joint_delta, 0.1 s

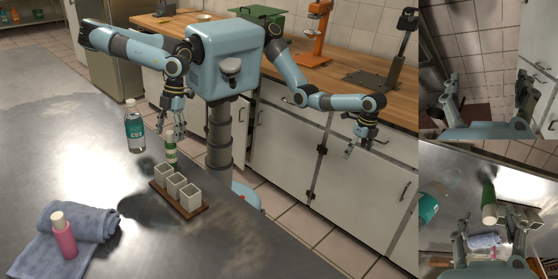R joints 5 111 130 93 -82 105, 350 -448 1068, 11 -23 -97, 91 43 0, 68. L joints 53 0 63 0 -115 0, 614 241 897, -2 0 -100, 0 100 0, 104. Torso joints 420. Camera 1167 -807 1642, -70 45 -55, 53 85 1

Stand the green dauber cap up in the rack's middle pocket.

R452466507443507542488 L500500501500499500500
